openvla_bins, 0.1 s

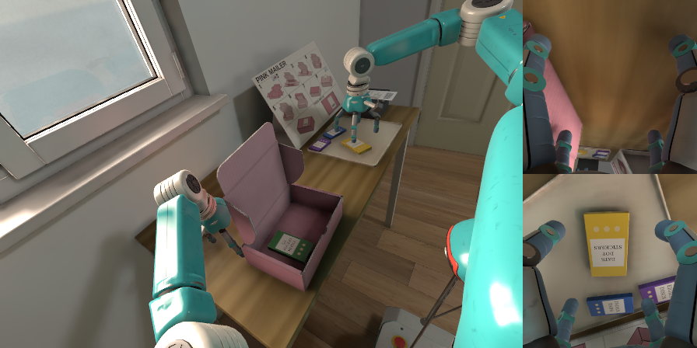R 313 -149 829, 20 76 61, -91 -9 41, 106, tips 0 -60 123, 60 0 123, 0 60 123, -60 0 124. L -66 139 648, 44 49 75, -85 49 19, 126, tips 0 72 123, 73 0 123, 0 -73 123, -73 0 123. Base. Camera 1273, -20 -76 -61

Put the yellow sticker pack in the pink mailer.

128 128 128 128 128 128 216 128 128 128 128 128 128 128 128 128 128 128 128 128 128 128 128 128 128 255 128 128 128 128 128 128 128 128 128 128 128 128 128 128 128
